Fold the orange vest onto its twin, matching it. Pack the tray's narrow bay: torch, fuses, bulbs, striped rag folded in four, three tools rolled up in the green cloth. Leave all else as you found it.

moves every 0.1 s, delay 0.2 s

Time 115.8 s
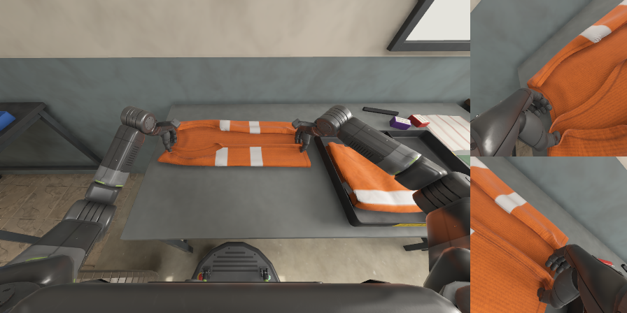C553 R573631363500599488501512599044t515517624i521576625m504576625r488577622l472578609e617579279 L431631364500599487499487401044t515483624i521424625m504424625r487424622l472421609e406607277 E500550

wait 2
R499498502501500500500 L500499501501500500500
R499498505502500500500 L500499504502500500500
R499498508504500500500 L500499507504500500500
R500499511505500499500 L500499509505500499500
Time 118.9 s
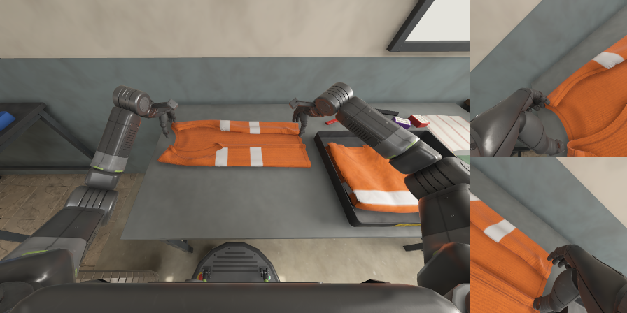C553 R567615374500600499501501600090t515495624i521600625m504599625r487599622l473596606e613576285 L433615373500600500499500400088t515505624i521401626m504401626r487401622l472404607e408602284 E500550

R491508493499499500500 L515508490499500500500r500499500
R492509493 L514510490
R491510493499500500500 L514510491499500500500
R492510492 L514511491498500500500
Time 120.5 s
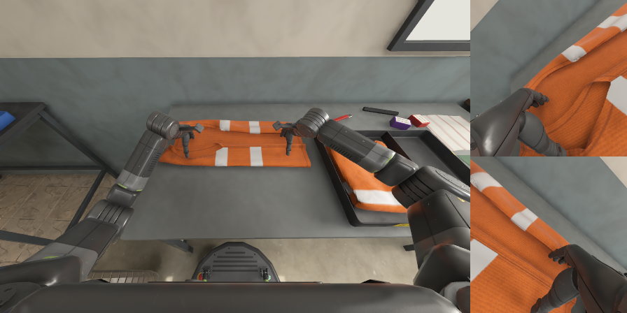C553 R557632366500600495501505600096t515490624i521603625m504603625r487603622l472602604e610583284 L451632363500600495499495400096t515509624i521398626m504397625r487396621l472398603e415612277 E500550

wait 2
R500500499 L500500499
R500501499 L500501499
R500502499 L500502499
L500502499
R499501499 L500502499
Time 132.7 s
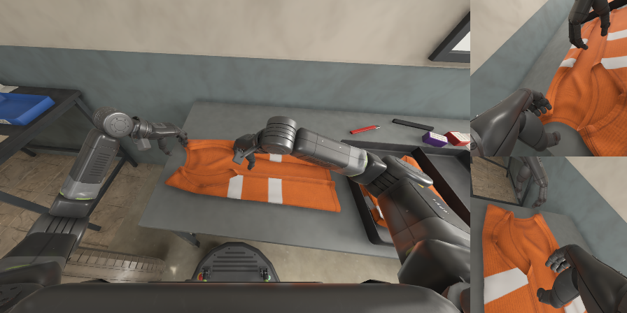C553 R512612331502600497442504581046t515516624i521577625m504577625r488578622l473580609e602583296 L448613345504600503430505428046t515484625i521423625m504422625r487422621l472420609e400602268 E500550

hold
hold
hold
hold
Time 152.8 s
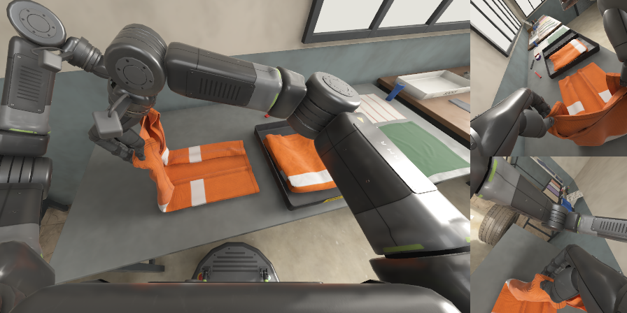C554 R441577302500600500400500496002t515531624i522549625m504547626r487547622l473549610e540549310 L430577350500600499408500462001t515454622i518438625m504439625r487444622l473443609e388575287 E500550

R518503503e522489502 L518502502500500502500
R524504504500500502500e526498503 L523504504
R527505504500499502500e528506503 L527505505500500502500
R529507504500499502500e529510502 L528507505499499502500
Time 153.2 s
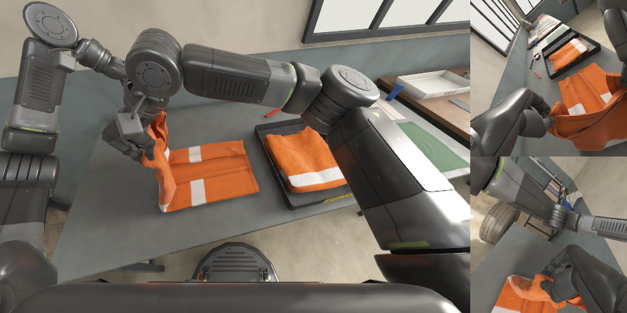C554 R446578303499600500400499496002t515531624i522549625m504547626r487547622l473549610e546547311 L435578351499600499408498462001t515454622i518438625m504439625r487444622l473443609e390575289 E500550

R529508504500500502500e529511501 L528507505499499502500
R528509504500500502500e529510499 L527508505500500502500
R528510505 L527510505500500502500
R527509505500500502500 L527509505500500502500
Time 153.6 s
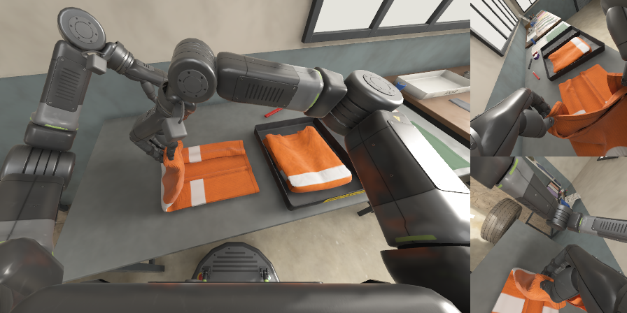C554 R457581305495600500400495495002t515531624i522549625m504547626r487547622l473549610e558549312 L446581353496600498408496461001t515454622i518438625m504439625r487444622l473443609e395576293 E500550

R527511504499500502500 L527512504499500502500
R527511505499500502500 L527511505499500502500
R527512505500499502500 L526512505500500502500
R526514505500500502500 L526513505500500502500
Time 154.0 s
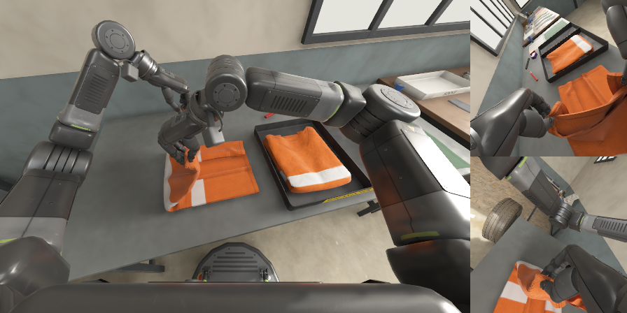C554 R467586308493600499400493495002t515532624i522549625m504547626r487547622l473549610e569555311 L456586356493600497408493461000t515454622i518438625m504439625r487444622l473443609e401578297 E500550

R525515504500500502500 L525514505499500502500
R524515504500500502500 L525515505499500502500
R524515504500500502500 L524516505500500502500
R524517504500500502500 L523517504500500502500
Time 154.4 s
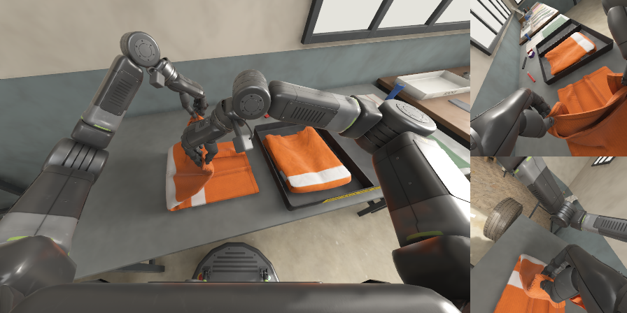C554 R477592310490599499401490495002t515532624i522550625m504547626r487547622l473549610e580561308 L466592358491599496408490461000t515454622i518438625m504439625r487444622l473443609e407580300 E500550

R524518504 L523517504500500502500
R523518504500500502500 L522517504499500502500
R522518503500500502500 L521518504499500502500
R521520504500500502500e522512486 L521519505
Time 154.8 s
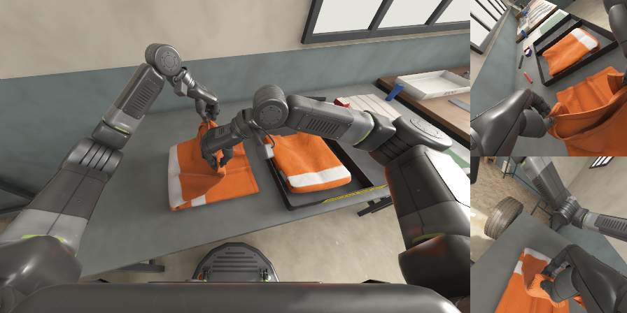C554 R487600312486599499401486495002t515532624i522550625m504547626r487547622l473549610e592569302 L476600360487599495409486462000t515454622i518438625m504439625r487444622l473443609e415582303 E500550

R519520504t506544476e519510487 L520519504500500502500
R517518503500500501500e516509488 L517518503
R514514502500500501500 L514514503500500501500
R510511501500500501500 L510512502
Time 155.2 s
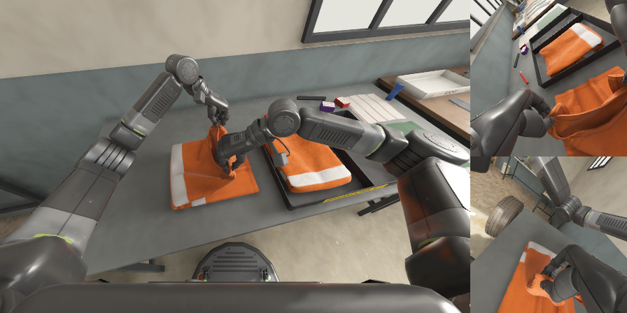C554 R494608314484599499401484495002t515532624i522550626m504547626r487547622l473549610e599573296 L483607362485599494409484462000t515454622i518438625m504440625r487444622l473443609e421584304 E500550

R507507501m501486491 L507507501500500501500
R503504500
L501500499
R500499499 L500499499
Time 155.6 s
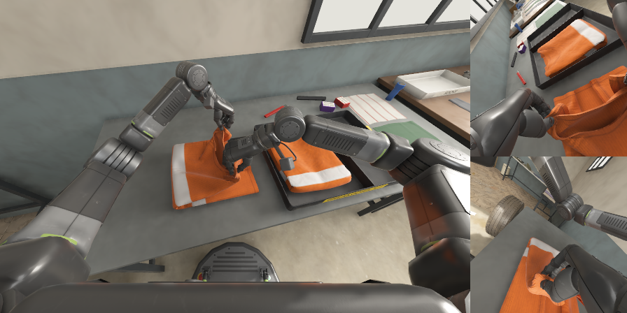C554 R497611314483599499402483495002t515532624i522550626m504547626r487547622l473549610e602575294 L486611363484598493409483462000t515454622i518438625m504440625r487444622l473443609e424585304 E500550

hold
hold
R500499499
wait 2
L500499499
R500499499
hold
L500498499
hold
R500499499
L500499499
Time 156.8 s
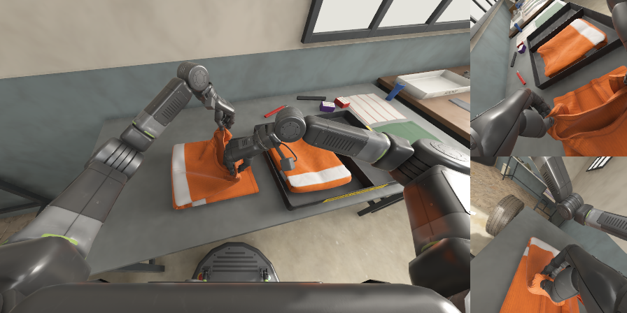C554 R498612314483599499402483495001t515532624i522550626m504547626r487547622l473549610e602575293 L487612363484598494409483462000t515454622i518438625m504440625r487444622l473443609e424585305 E500550

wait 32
R502500500500500501500 L502500499
R504502500 L504501500499500501500
R507504500500500502500 L507504501
R508505501 L509505502499500502500
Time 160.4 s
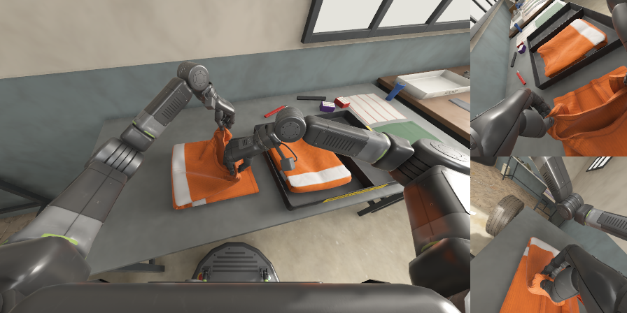C554 R498612315482598499402482495001t515532623i522550626m504547626r487547622l473549610e603576293 L487612363484598493409483462000t515454622i518438625m504440625r487444622l473443609e425585305 E500550

R511507502500500502500 L511507502499500502500
R512509502500500503500 L513508502499500503500
R513510502500500503500 L514510502499499503500
R513510502500500503500 L514510503500500503500
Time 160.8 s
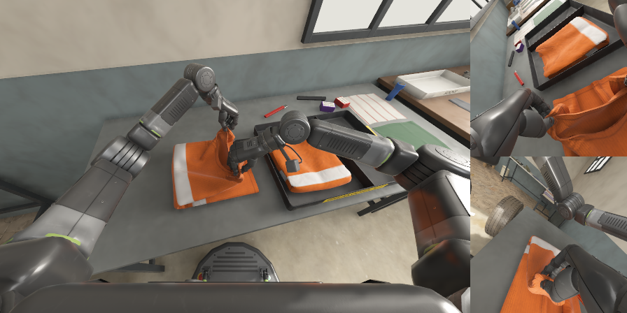C554 R501614315480598499402480495001t515532623i522550626m504547626r487547622l473549610e605577290 L490614364482598492410480462000t515454622i518438625m504440625r487444622l473443609e429584306 E500550

R513511502500500503500 L513510503500500503500
R512512501500500503500 L512511503499500503500
R511512501500499503500 L512512502
R511512502500500503500 L511512502499500502500
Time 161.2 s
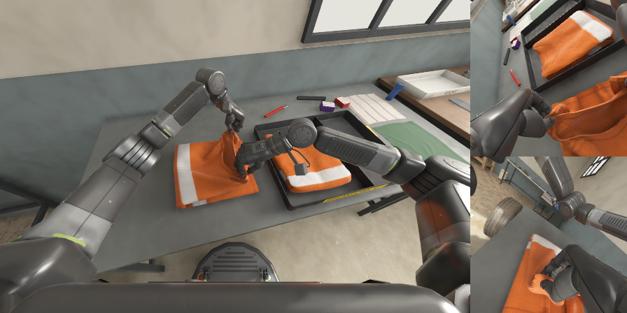C554 R506619316476597499403476495001t515533623i522550626m504548626r487547622l473549610e609580285 L495618366477597491411476462000t515454622i518438625m504440625r487444622l473443609e435584307 E500550

R510513502500500503500 L511512502499500503500
R510513501500500503500 L511512502499500503500
R510514500500500503500 L510513502499500503500
R509514500500500503500 L509514502499500503500
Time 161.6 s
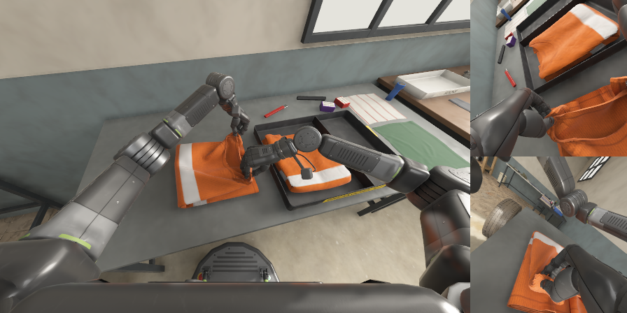C554 R511624317471596499404471495001t515533623i522551626m504548626r487547622l473549610e612583281 L500624367474596489412472463000t515454622i518438625m504440625r487444622l473443609e442583308 E500550

R508513500500500502500 L508512501
R506510500500500502500 L506510501500500502500e510494501
R504508500 L503507500e507494503
R502505500500500501500 L502504500500500501500e506494503
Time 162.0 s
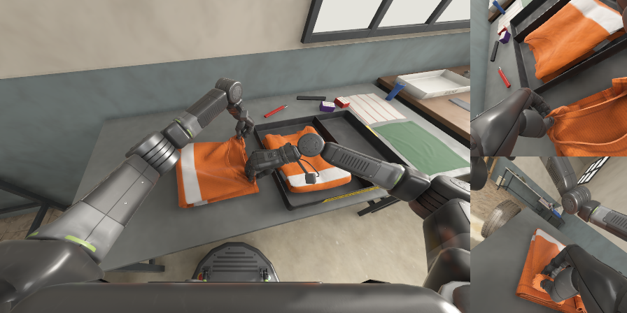C554 R514630318467594498406467495001t515533623i522551626m504548626r487547622l473549610e614587277 L504629368470595487413468463000t515454622i518438625m504440625r487444622l473443609e448582308 E500550

R501503500 L501503499
hold
R500501499
hold
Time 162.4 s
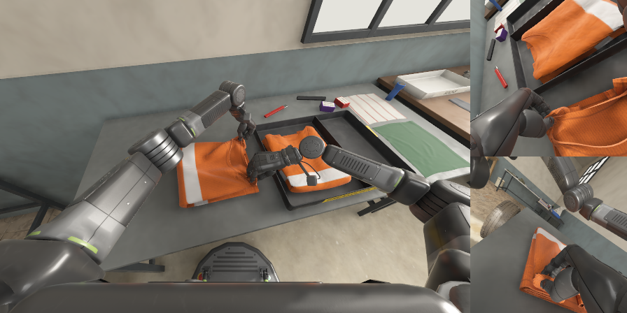C554 R516632318465594498406465495001t515533623i522551626m504548626r487547622l473549610e614588275 L505632368469594487413466463000t515454622i518438625m504440625r487444622l473443609e450580308 E500550

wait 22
R500500499t505540479i496474486m501489492r500502500l499502500 L500499500t506466478i502524490m501510495r500499500l500498500
R501500500500500498500t503523491i498491495m500503497r499512501l497511501 L501499500t503486492i502511496m500501498r500492500l499492501e501496501
R502499500t500497500i499513500m500518500r499521501l498523501 L502498500500500499500t498515501i498495499m500490500r500487500l499488501e500495501
R502499500500500497500t500484501i499521499m500520500r500522500l500522500 L501498500t496528502i495488500m500485501r500484500l500487500e498495501
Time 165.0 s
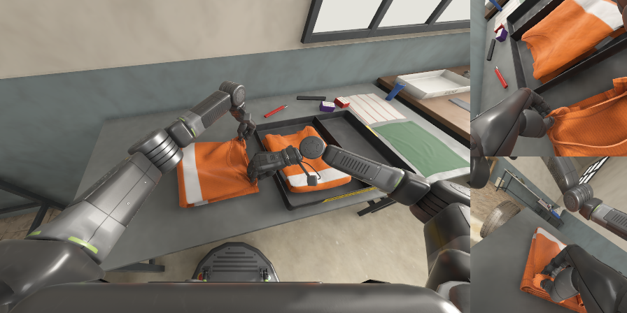C554 R516632318465594498406465495001t515533623i522551626m504548626r487547622l473549610e614588275 L505632368469594487413466463000t517453622i523438625m504440624r487444622l473442609e450580308 E500550

R501499500500500497500t500481501i499520498m500517499r501513499l501512499e501494503 L501499499500500498500t499530502i497486500m500486501l501491499e498498501
R500499499t500485501i500516498m500512500r501509499l502508499 L501499499t499519501i499491501m500494501r500493500l501492499
R501498499501500498500t500496500i500506499m500506500 L501499499501500498500t500506500i499497500
R501498499501500498500i500499501l501503499 L501499499t500499500r500499500
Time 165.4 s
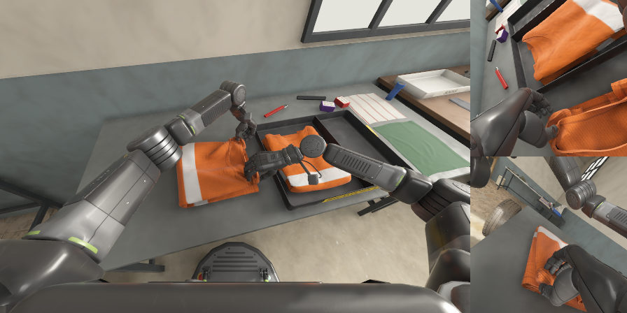C554 R517632318468595498405468495037t515520624i521574625m504571625r487571622l471573610e615586276 L507632369470595487413468463039t515480624i521426625m504425625r487427622l472427609e450579309 E500550

R502498500500500497500t500502500i500496501 L501499499501500499500t500498501i500501500
R501498500 L502499499
R501498500500500498500 L502499499501500499500
R501498499500500498500t500501500 L501499500
